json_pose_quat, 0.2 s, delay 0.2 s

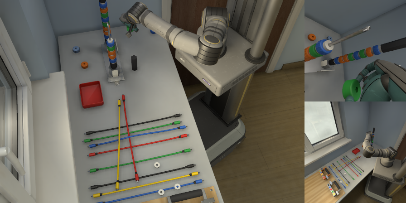R 296 -263 278, -34 -5 -94, 16 -99 0, 19, tips 14 17 91, 14 59 92, 6 38 53. Base. Camera 915 683 1344, -35 -45 -82, -79 61 0
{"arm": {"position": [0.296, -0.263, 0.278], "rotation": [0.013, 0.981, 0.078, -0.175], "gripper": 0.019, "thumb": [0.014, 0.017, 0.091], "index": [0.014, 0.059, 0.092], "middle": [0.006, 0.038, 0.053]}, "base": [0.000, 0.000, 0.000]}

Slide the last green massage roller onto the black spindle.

{"arm": {"position": [0.362, -0.289, 0.362], "rotation": [0.020, 0.977, 0.121, -0.174], "gripper": 0.003, "thumb": [0.013, 0.022, 0.089], "index": [0.015, 0.052, 0.089]}}
